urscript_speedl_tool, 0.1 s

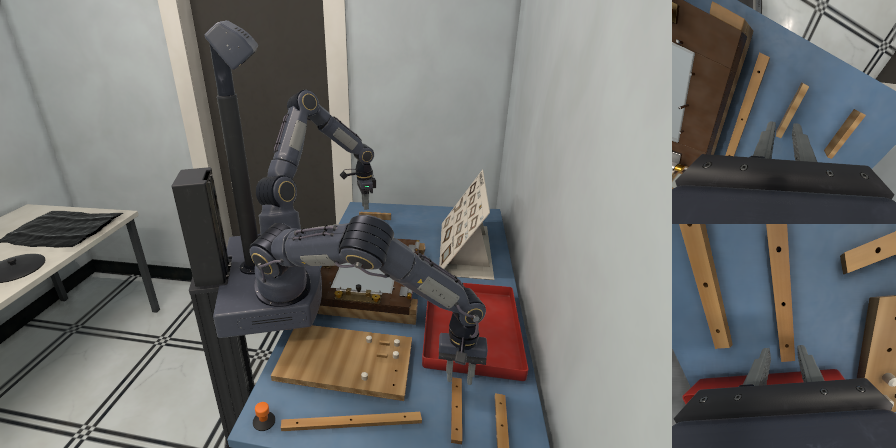R 268 863 820, 0 100 0, -97 0 24, 38. L 83 755 1671, 1 100 0, -12 0 99, 24. Base. Camera 907, -2 45 89, 100 5 0

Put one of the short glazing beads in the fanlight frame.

speedl(in_tool([-0.005, 0.014, 0.080, 0.00, 0.00, 0.00]), a=5) # right
rq_move(167) # right
speedl(in_tool([0.000, 0.000, 0.000, 0.00, 0.00, 0.00]), a=5) # left
rq_move(200) # left
set_base([0.000, 0.000, 0.00])
